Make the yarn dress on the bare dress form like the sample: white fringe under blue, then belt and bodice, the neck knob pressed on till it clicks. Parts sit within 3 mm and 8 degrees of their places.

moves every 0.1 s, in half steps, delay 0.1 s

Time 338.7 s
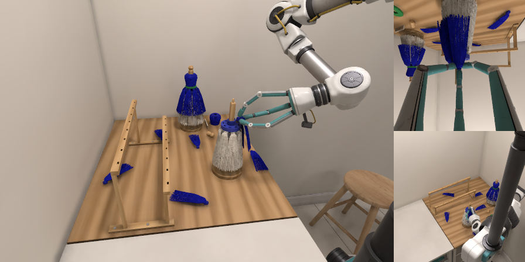C529 R535574406413543523458456421009t500488699i510505699m491505698e578508469

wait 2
R498502501496500500500
R496504505493498499500
R494506506
R498506504
R501506502
R502508499
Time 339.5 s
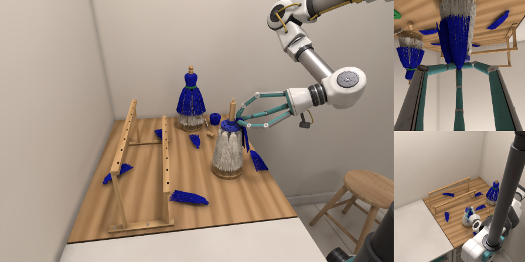C529 R534576407413544521458453422009t500488699i510505699m491505698e579507470

hold
R503504498t500507498m504497499
hold
hold
hold
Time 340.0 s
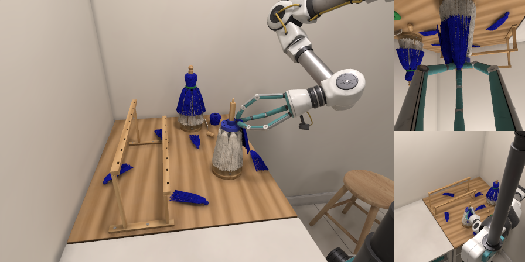C529 R534577407413544521458453422009t500488699i510505699m491505699e579507470

hold
hold
hold
hold
hold
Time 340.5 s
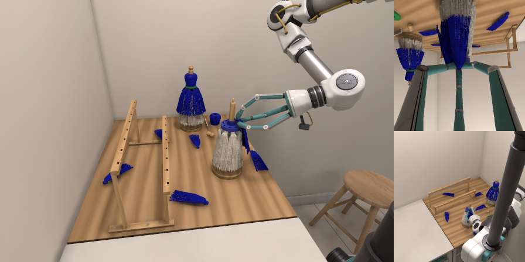C529 R534577407413544521458453422009t500488699i510505699m491505699e579507470

hold
R502500499e497490502
R502504499t500506498i494494497m504498498
R502504499t500502499i498498499m501499499
Rt500499500i501500500m499500500
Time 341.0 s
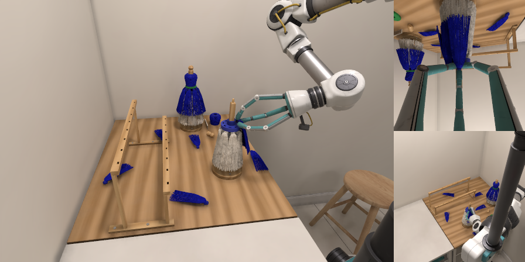C529 R534578407413544521458453422010t500488699i510505699m491505698e579507470

R503500498t500498500i501501500m499501500
R506498499t500499500m499500500
R510496497t500499500i501500500m499501500
R516492496t500497500i503501500m497501500
R527486491t500496500e510506506
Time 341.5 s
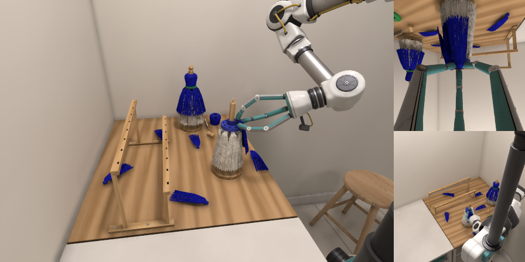C529 R535578407413544521458454422013t500486699i512507699m489506699e578507469

R537480493496500500500e521506513
R550478506474502499500t500499500
R554478527447502496500m499501500
R547486547424504492500t500500501m498502501
R535494558413506489500i501501501
